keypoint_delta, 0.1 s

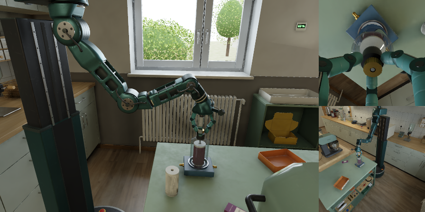R 194 424 798, 1 100 0, -98 1 -21, 33, tips 0 -25 152, 21 12 152, -21 12 152. Base. Camera 640, 0 35 94, 100 0 0

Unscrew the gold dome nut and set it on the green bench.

R500500500493500499507500502t500504500i496498500m503498500 B500500500
